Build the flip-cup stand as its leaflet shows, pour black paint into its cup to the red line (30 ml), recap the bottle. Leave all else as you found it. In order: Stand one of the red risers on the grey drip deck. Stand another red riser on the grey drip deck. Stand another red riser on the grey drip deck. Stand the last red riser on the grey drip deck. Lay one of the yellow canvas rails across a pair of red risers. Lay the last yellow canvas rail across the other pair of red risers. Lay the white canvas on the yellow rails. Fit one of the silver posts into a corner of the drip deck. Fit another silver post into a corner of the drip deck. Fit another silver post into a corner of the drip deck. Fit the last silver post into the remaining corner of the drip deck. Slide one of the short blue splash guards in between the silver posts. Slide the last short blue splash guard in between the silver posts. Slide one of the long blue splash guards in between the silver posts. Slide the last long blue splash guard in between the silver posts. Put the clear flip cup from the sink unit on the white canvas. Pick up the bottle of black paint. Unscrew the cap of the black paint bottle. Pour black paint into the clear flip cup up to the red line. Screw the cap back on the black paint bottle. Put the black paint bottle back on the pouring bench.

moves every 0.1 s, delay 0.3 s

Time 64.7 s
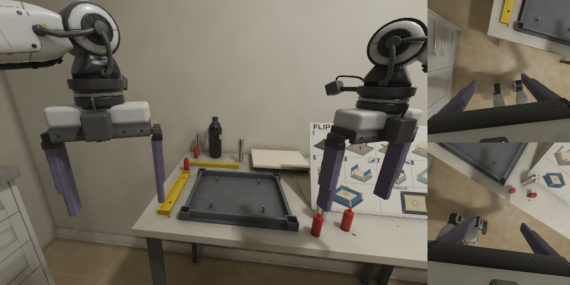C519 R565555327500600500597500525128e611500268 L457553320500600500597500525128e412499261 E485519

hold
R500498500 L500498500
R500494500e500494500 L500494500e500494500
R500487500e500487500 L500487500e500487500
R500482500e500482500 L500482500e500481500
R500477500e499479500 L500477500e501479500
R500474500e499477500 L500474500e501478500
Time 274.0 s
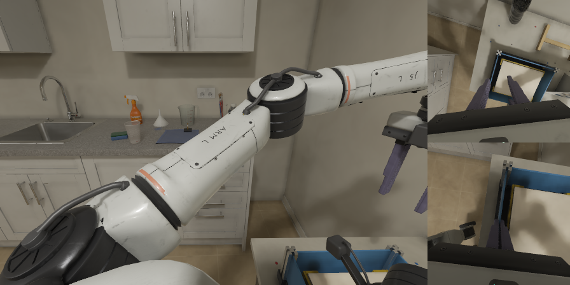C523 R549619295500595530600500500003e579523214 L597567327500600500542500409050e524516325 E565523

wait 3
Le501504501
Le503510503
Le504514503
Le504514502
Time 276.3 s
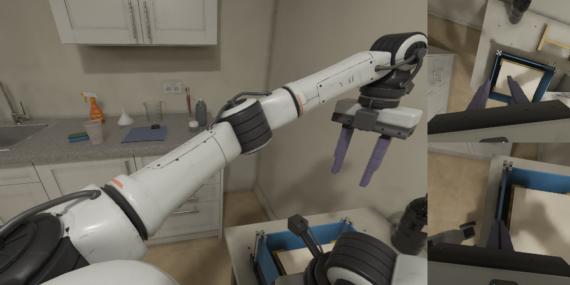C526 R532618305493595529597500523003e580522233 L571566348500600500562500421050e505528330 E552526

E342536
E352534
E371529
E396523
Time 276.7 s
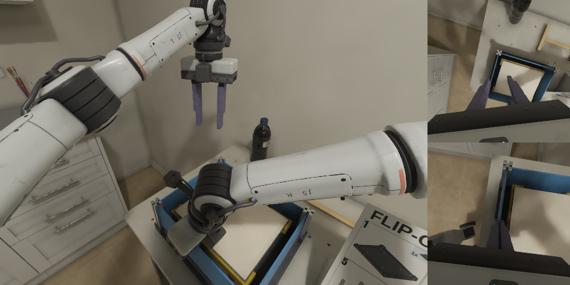C534 R477615311477595519563500577003e559519283 L482562369500600500597500475050e440525314 E514535

E427516
hold
hold
hold
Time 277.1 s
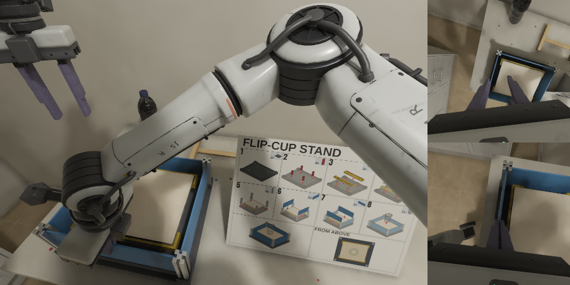C542 R436612289470595504513500599003e521516308 L411560341500600500596500530050e403522273 E483542

hold
hold
hold
hold
R499500500500500500527
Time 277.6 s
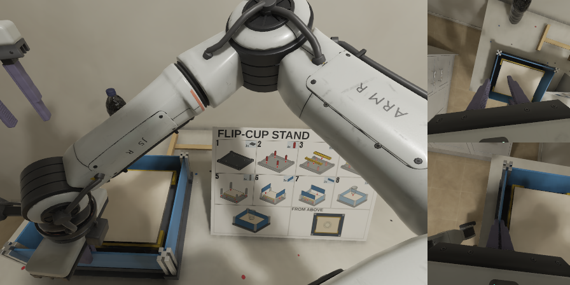C543 R431612283470595501504500600003e513516310 L400559332500600500592500539050e400522263 E477543

hold
R500501500
hold
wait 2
R500496500
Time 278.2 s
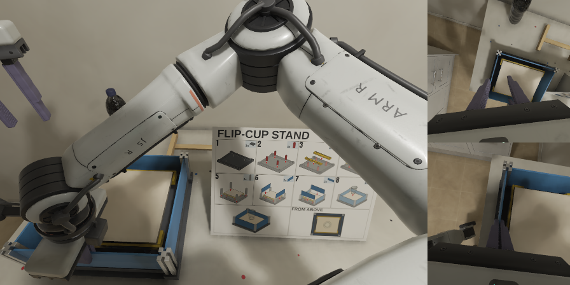C543 R431612283470595501504500600003e513516310 L400559332500600500592500539050e400522263 E477543

R500486500
R500474500
R500464500
R500462500
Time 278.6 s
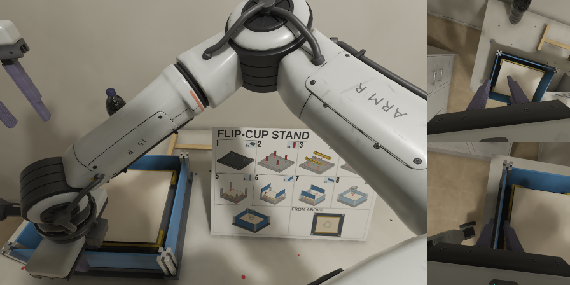C543 R431611283470595501504500600030e513516310 L400559332500600500592500539050e400522263 E477543

R500471500
R499482500
R499492500
R500498500
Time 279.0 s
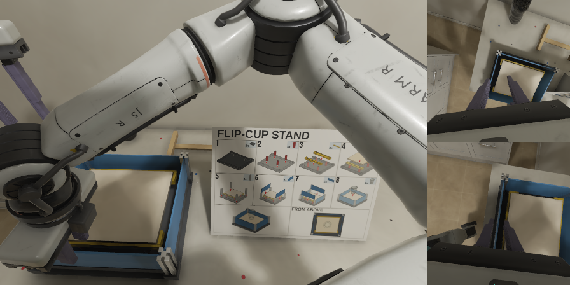C543 R431597283470595501504500600030e517509310 L400559332500600500592500539050e400522263 E477543

hold
hold
B498500501
B491500506
B479500515
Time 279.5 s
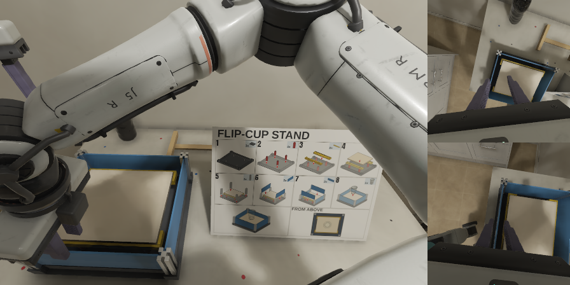C543 R431593283470595501504500600030e518507310 L400559332500600500592500539050e400522263 E477543

B465499524
R500499497 L500498497 B454499532
B446498538
B441498541
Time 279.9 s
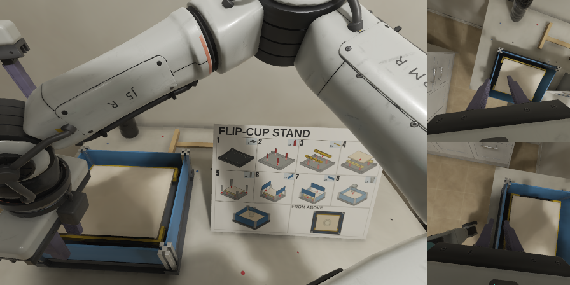C543 R431593283470595500504501600030e518507309 L401560332500600499592501539050e400522263 E477543

L500500499 B438497543
L500499499 B439497543
B443498540
B450499535
